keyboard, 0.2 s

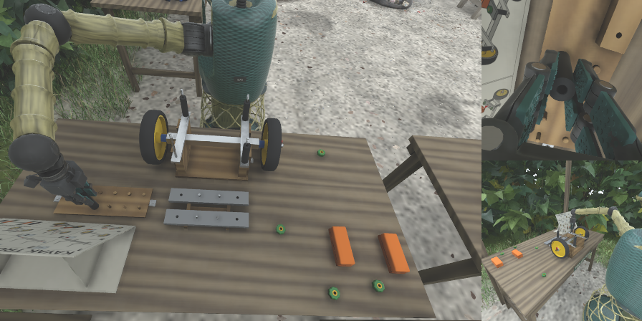R -440 683 315, 0 100 1, 2 -1 100, 19. Base. Camera 768, 6 82 57, 100 -8 0

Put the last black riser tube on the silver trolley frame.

> r9 x9
